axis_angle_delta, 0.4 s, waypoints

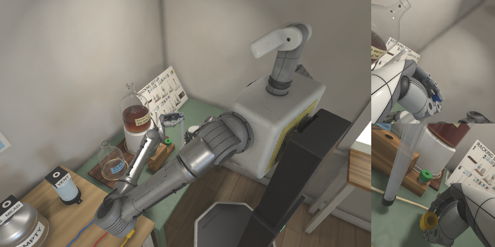R 468 -42 83, 0 1 -100, 96 26 0, 34, tips 14 24 134, 24 74 135, 7 74 135, -11 68 132. L 449 68 378, -26 -97 0, -97 26 0, 15, tips 15 -32 134, 25 -63 136, 6 -63 135, -11 -63 132. Base. Camera -186 598 1107, 54 -49 -69, -67 -74 0

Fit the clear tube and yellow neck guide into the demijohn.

right position: 8.0 2.6 12.7; rotation: 0.20 0.50 0.84 3.0; gripper: 1.9; thumb: 0.1 1.8 -0.4; index: 0.0 -1.1 -0.3; middle: 0.0 -0.5 -0.2
left position: 6.7 3.8 12.7; rotation: -0.63 0.74 -0.23 2.1; gripper: 0.0; thumb: 0.3 -1.8 -0.5; index: -0.1 1.0 -0.4; middle: 0.0 0.4 -0.2; ring: 0.0 0.2 0.0
base: 0.0 0.0 0.0
